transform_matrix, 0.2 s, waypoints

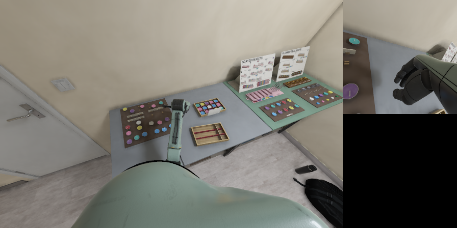R 593 -289 936, 0 -3 -100, 73 -69 2, 15, tips 20 39 148, 31 73 150, 8 73 150, -13 48 79. Base. Head -20 52. Camera 101 -26 1635, 58 -21 -79, -34 -94 0
matrix: 0.686 0.728 -0.002 0.593 0.727 -0.686 -0.035 -0.289 -0.027 0.022 -0.999 0.936; gripper: 0.015; thumb: 0.020 0.039 0.148; index: 0.031 0.073 0.150; middle: 0.008 0.073 0.150; ring: -0.013 0.048 0.079
base: 0.000 0.000 0.000
head: -0.350 0.906

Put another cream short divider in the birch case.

matrix: 0.557 0.831 0.008 0.630 0.831 -0.557 -0.018 -0.253 -0.010 0.017 -1.000 0.936; gripper: 0.016; thumb: 0.020 0.038 0.148; ring: -0.014 0.049 0.080
head: -0.348 0.907
